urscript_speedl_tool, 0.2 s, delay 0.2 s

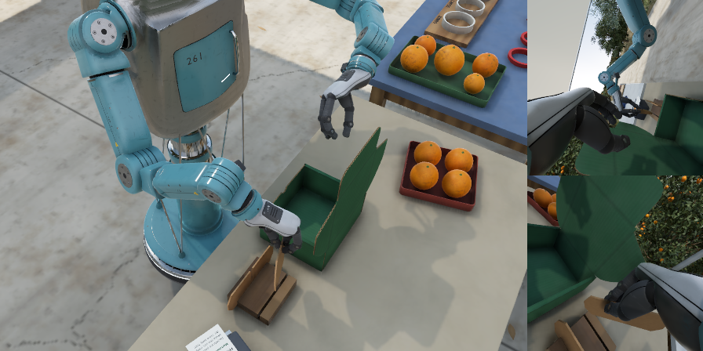R 46 863 561, 9 100 -1, 95 -9 -28, 0, tips 14 37 125, 23 49 125, 6 52 125. L 169 741 776, 4 76 -65, 77 39 50, 32, tips 15 -23 124, 24 -70 125, 7 -70 125. Base. Camera 1812, 0 75 66, 100 -1 0

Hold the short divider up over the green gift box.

speedl(in_tool([0.032, -0.004, -0.010, 0.00, -0.66, -0.35]), a=5) # right
rq_move(255) # right
set_thumb([0.000, 0.000, 0.000]) # right
set_index([0.000, 0.000, 0.000]) # right
set_middle([0.000, 0.000, 0.000]) # right
speedl(in_tool([0.016, -0.077, 0.045, 0.59, 0.28, 0.17]), a=5) # left
rq_move(170) # left
set_thumb([0.000, 0.000, 0.000]) # left
set_index([0.000, 0.000, 0.000]) # left
set_middle([0.000, 0.000, 0.000]) # left
set_base([0.000, 0.000, 0.00])
